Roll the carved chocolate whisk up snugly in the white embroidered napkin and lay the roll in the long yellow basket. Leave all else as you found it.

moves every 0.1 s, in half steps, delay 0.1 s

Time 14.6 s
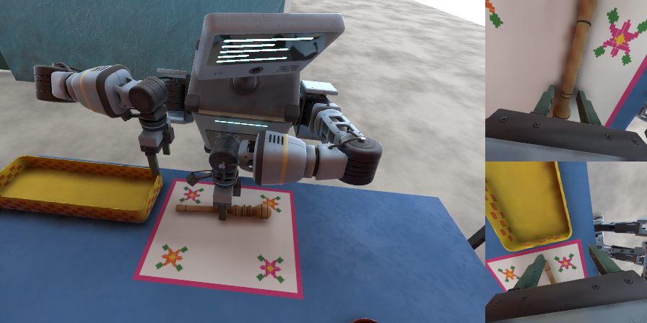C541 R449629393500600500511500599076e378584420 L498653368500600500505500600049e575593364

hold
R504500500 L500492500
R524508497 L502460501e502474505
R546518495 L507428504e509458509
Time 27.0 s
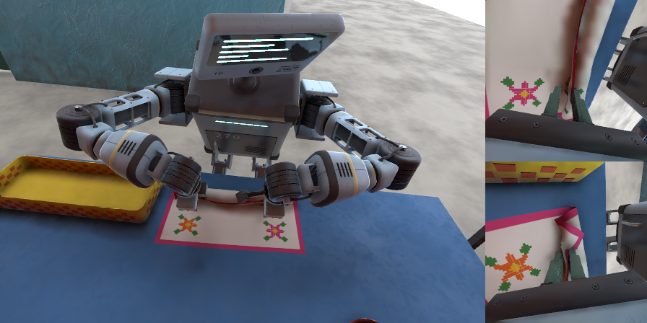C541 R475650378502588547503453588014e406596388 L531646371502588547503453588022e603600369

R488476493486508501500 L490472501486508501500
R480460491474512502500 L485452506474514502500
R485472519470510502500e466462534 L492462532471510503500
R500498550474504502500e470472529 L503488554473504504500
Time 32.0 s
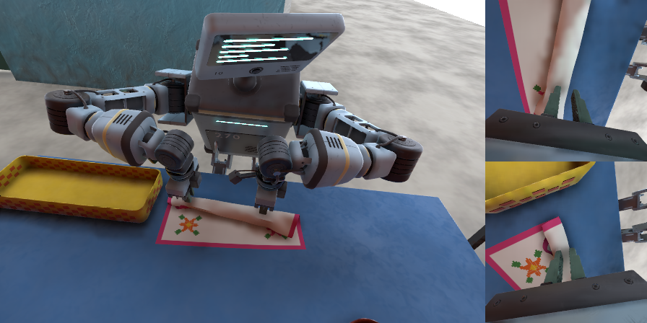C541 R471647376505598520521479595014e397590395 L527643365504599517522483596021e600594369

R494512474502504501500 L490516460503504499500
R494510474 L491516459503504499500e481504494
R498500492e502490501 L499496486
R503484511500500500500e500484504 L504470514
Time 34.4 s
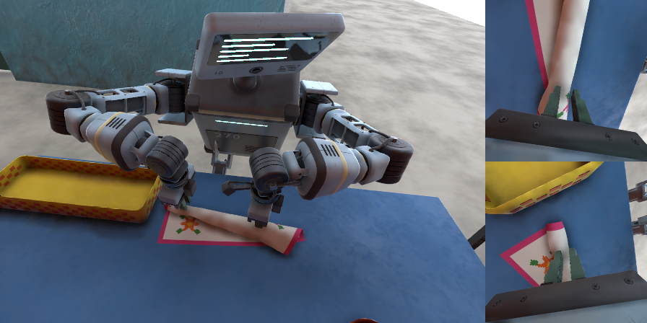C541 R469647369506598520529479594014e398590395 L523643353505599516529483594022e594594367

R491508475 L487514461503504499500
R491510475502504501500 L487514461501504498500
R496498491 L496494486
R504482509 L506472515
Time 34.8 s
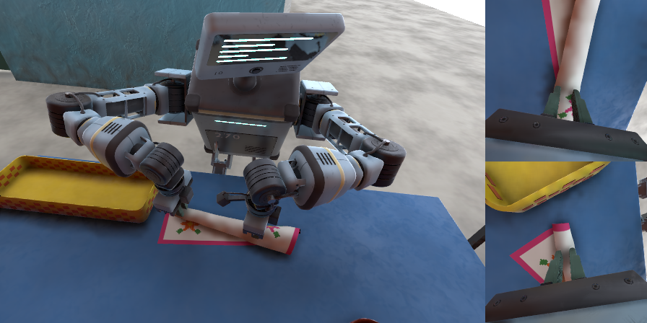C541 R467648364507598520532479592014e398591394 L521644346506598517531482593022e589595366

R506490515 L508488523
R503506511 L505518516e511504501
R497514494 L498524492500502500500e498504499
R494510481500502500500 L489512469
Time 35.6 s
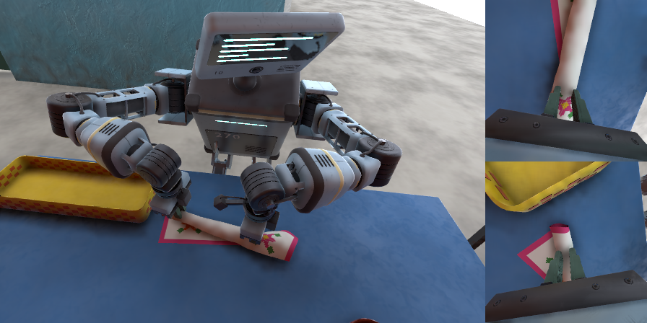C541 R466648362507598519534479592014e398591394 L520643342506598517534482592022e586595365

R506490515500500500500 L510488524
R503508511e499496502 L505516516
R497516496500502500500 L495524493
R493510483 L488512471500502500500
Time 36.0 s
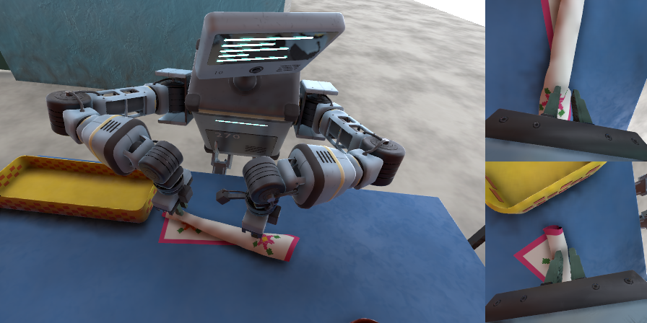C541 R467647364507598519534480592014e398590394 L521643345506599516534483592022e589595366

R490512476503504499500 L484516462500504500500
R490512476 L484516459502504501500
R497500489502502501500 L494496485e488494498
R503486506 L506472515e509480505
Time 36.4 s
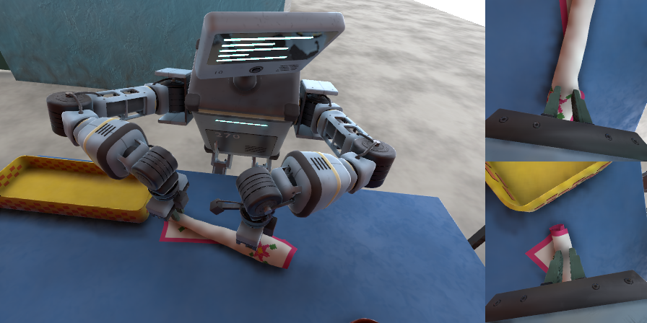C541 R465648360508598519536479591014e399591394 L518644338507598516536482591022e583595365

R505482512 L508468518
hold
hold
hold
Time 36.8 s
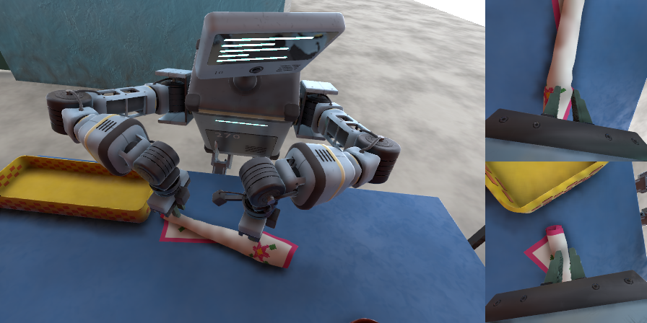C541 R466645361508598520537479591014e399589394 L519639341506598516537483591022e585593365

hold
hold
hold
R501510503 L501518503
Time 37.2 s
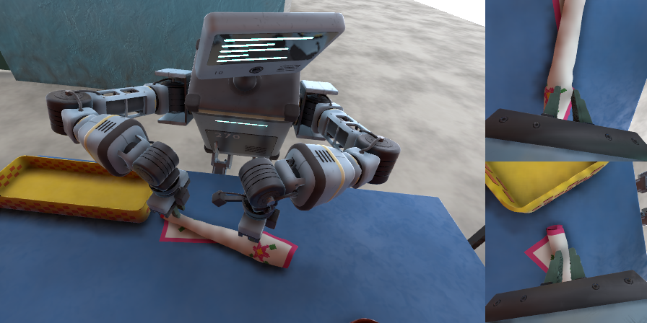C541 R466645361508598520537479591014e399589394 L519639341506598516537482591022e585593365

R501518503 L500532504
R497516494500502500500 L496526491500502500500
R492508482 L489510474
R488510475500504500500 L484514462501504498500
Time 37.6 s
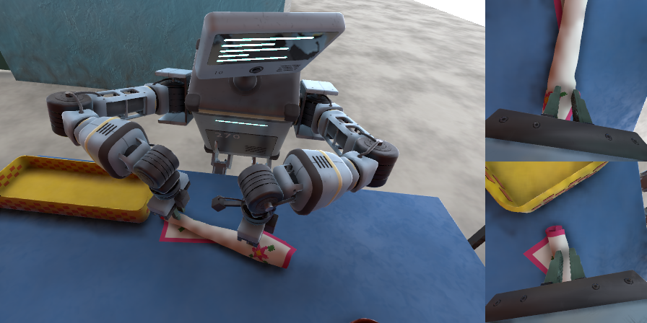C541 R466647360508598519537479590013e398591394 L519643340506599516537483591022e585595365

R490512476500504500500 L484514459501504498500
R496500491 L494494485
R504486509e500500500 L508470515e513478505
R506492515e497490505 L510486524
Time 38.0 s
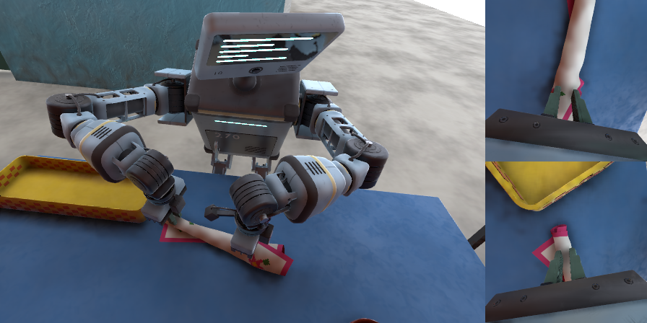C541 R464647357509598519539479590014e399591394 L517642335508598517539482590022e579595364

R503508511 L506516515
R497514494500502500500 L498524492500502500500
R492510482500504500500 L488512473500504500500
R489510478 L482514463500504500500
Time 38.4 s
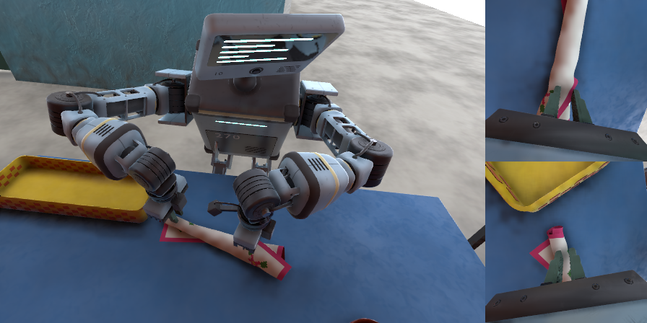C541 R465647358509598518540480590014e398590394 L517643336507599515540483590022e581595365

R489510478502504501500 L482512463500504500500
R496496491 L494492485
R503484506 L507474513
R507490513 L511488522
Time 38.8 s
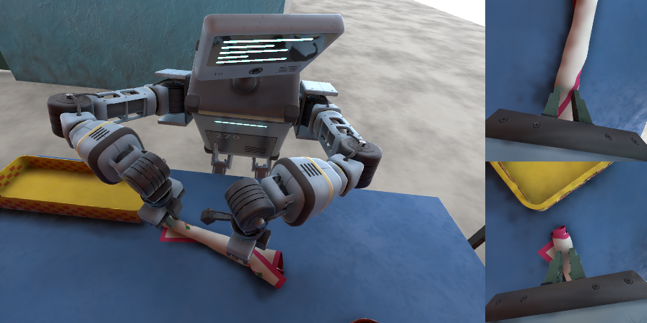C541 R463647355509598519542479588014e399591393 L515642331508598516542482589022e575595364

R504508509 L506518515e516502500
R497516496 L495524493
R491510484500502500500 L488512473502502501500
R487512477500504500500 L482516463503504499500
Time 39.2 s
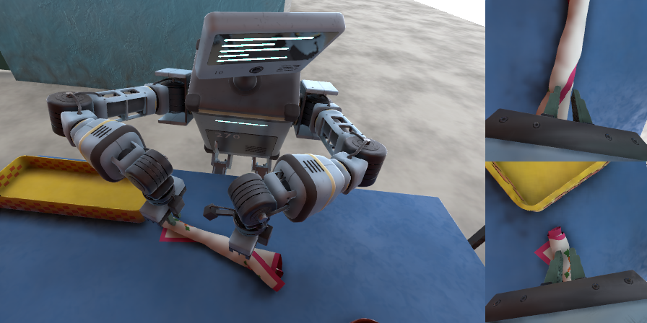C541 R464647356509598518542480588014e399591394 L515643332507599515542483589022e577594364

R490510476500504500500 L481512464501504498500
R496496491 L493486487
R503486506 L507470513
R507492513 L512488520
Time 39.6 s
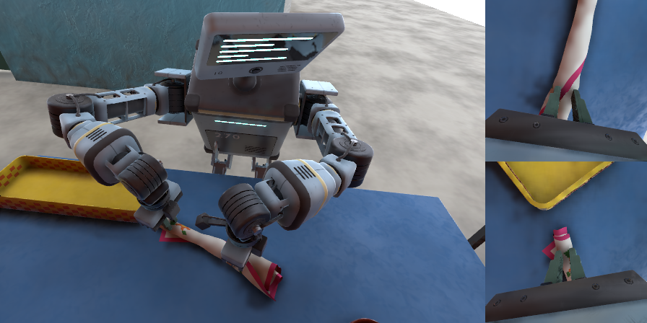C541 R462647353509598518544479587014e399591393 L513641328508598516544482588022e572594364

R504506509 L506518515499502502500
R496514495501502498500 L495524493
R491510484 L485512474500502500500
R489508478500504500500 L481510464501504498500
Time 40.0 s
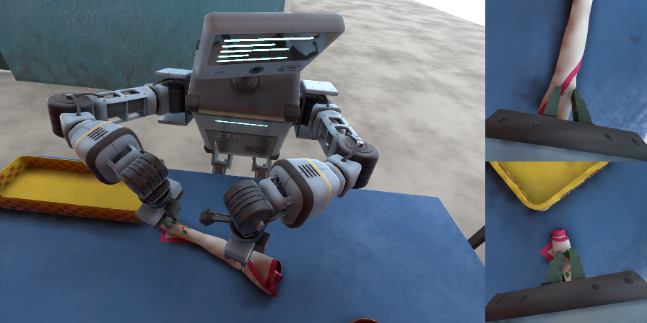C541 R462647353510598518544479587014e399591394 L513644329508599515545483588022e573596364

R489508478 L481508464500504500500
R496496491502502501500e501504498 L493488487500502500500e482488504
R503484506e501486503 L508470514e514474503
R507492513 L512486520e526490498
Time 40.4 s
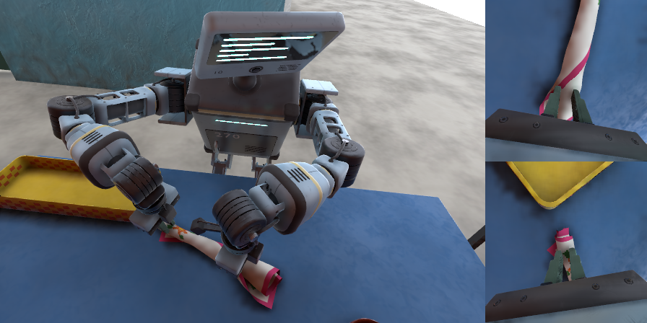C541 R461647350510598519546479586014e399592393 L511642324509598516546482587022e565595364

R506508510 L508518515e521510495
R497512496500502500500 L495522493500502500500
R491510484 L485512474500504500500
R487510477500504500500 L479508463
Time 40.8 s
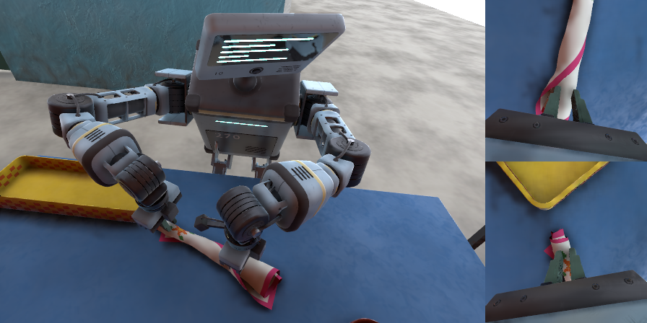C541 R461647351510598518547479586014e399591393 L512644325509598515547483586022e568595364

R487506477500504500500 L479506463500504500500
R495492493 L493488487
R503480506 L508466514
R506482510 L512468516
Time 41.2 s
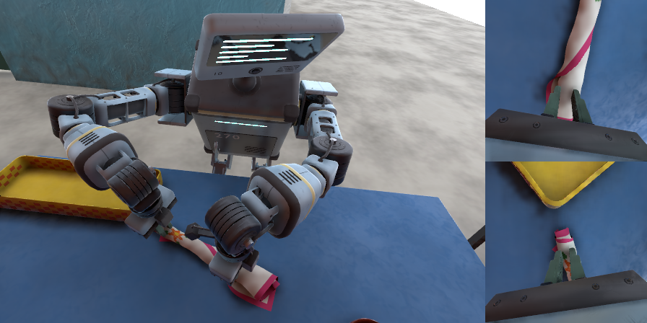C541 R459647348511598518548479585014e400592393 L509642321509598515549482585022e559595365

R503492504
hold
hold
hold
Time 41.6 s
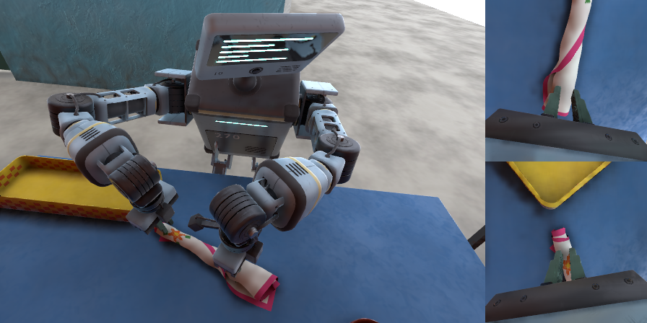C541 R460645349510598518548479585014e400591393 L510639322509598515549482585022e562593365

hold
R503508504 L502518505
R502518505 L502532508
R497516496500502500500 L497526494
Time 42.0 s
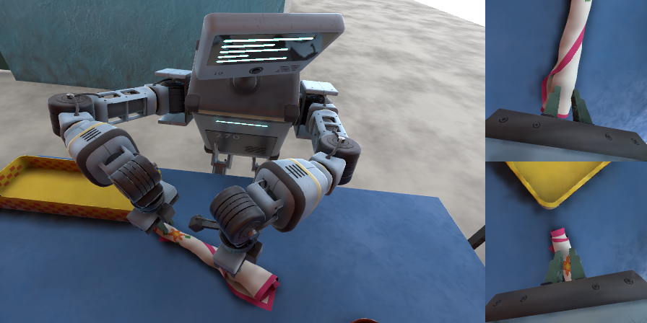C541 R460646350510598518548479585014e400591393 L510642323509598515549482585022e563594365

R492508486 L486510476500502500500
R486510479500504500500 L476510464500504500500
R487506477 L477508463500504500500
R495494493500502500500 L493488487
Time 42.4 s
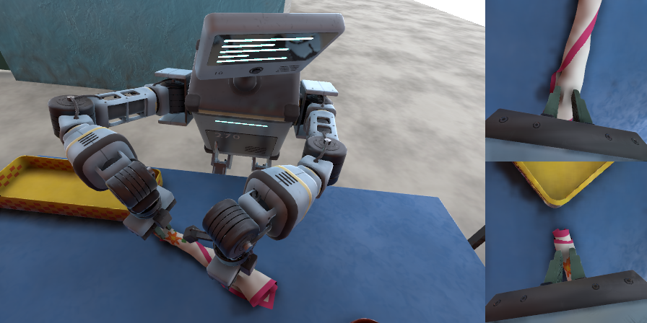C541 R458648346511598518550479584014e400592393 L507644318509598515551482584022e556597366

R503482506 L508466514
R507482508e498492504 L512466516e534474496
Re501488503 L505486507
hold
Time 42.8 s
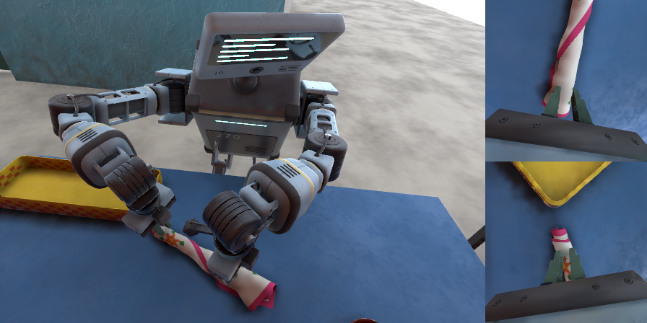C541 R459645347511598518551479584014e400591393 L508639319509598515551483584022e555593366

R498500499
R505496498500500500540 L504494500500500500538
R525482484495500504540 L528470506499498502500
R547470469489500508540 L551448514497494501500
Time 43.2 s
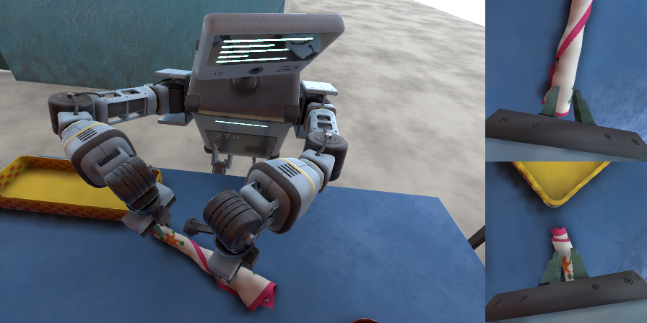C541 R460645346511598517551480584026e400590393 L509638319509598515551482584034e556593366

R563476459486500508536 L568454526496490503500
R568490455485500508500 L572474539496486503500e615484499
R570498451484500509500 L574488547495484502500e620474510
R571496452484500509500 L577494555495482502500e618472521
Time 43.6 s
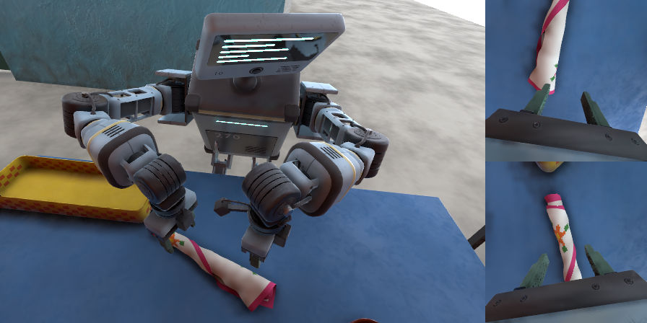C541 R473640337504600507552492585069e412586387 L523630326507599512544486589060e576588365

R549498468489500508500 L578496558495480502500e613484527
R517500489 L579496556495480502500e605494532
L577496555495480504500
R497500501 L577496555495482504500
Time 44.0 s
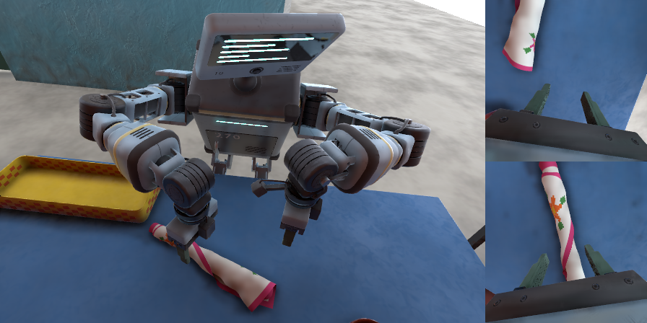C541 R482640332500600500552500585069e424585382 L540629338504600507531492595060e601584372

L580496555495482502500
L580496555495480502500
L580496555495480502500e584508559
L576496553495482502500e578504565
